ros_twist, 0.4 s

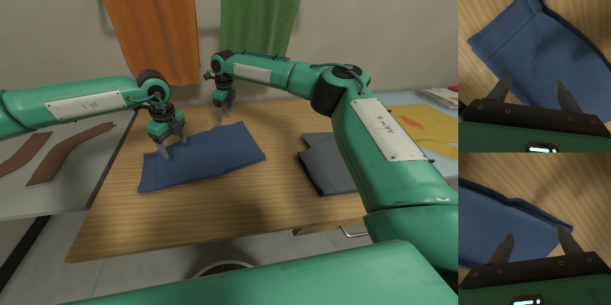R 741 -84 874, 2 -1 -100, 79 -61 2, 80. L 546 119 879, -1 0 -100, 80 -60 -1, 80. Base. Head -9 46. Camera 136 -11 1251, 69 -11 -72, -15 -99 0

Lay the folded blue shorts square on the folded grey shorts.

right_twist: {linear: {x: -0.030, y: 0.075, z: -0.016}, angular: {x: 0.03, y: 0.03, z: -0.72}}
right_gripper: {position: 0.080}
left_twist: {linear: {x: -0.042, y: -0.121, z: -0.012}, angular: {x: 0.00, y: 0.00, z: -0.72}}
left_gripper: {position: 0.080}
cmd_vel: {linear: {x: 0.000, y: 0.000}, angular: {z: 0.000}}
head: {pan: 0.00, tilt: 0.00}
